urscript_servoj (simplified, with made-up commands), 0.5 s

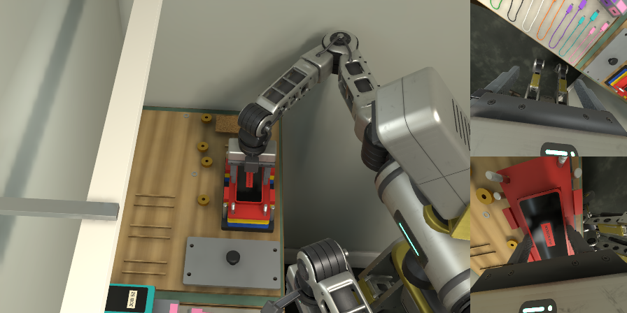R joints 84 100 -90 130 -94 84 -39, 277 -392 897, 0 0 -100, -94 35 0, 67. L joints 109 30 -81 111 -67 101 -95, 347 74 1076, 0 0 -100, 0 -100 0, 110. Torso joints 379. Base. Camera 655 486 2103, -23 -60 -76, -95 31 4
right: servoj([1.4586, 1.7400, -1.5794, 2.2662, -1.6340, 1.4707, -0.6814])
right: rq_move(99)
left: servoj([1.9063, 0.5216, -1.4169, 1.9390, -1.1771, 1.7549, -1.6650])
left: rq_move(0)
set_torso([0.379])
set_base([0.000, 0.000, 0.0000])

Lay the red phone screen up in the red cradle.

right: servoj([1.4506, 1.7402, -1.5869, 2.2650, -1.6421, 1.4601, -0.6816])
right: rq_move(122)
left: servoj([1.9062, 0.5206, -1.4172, 1.9377, -1.1773, 1.7551, -1.6653])
set_base([0.000, 0.000, 0.0004])
